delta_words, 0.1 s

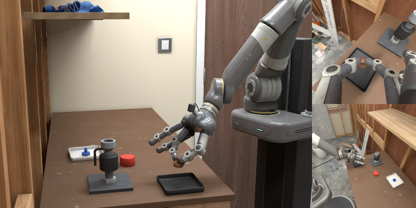R 77 444 1277, -55 69 -47, -70 -7 71, 8, tips 0 -20 176, 30 107 170, 0 12 177, -30 114 166. Base. Camera 547, 0 21 98, 100 0 0

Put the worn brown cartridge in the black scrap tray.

R right 10 down 22 near 1 tipaway 0 close 8t500504499i500499501m500495497r500500500 B500500500
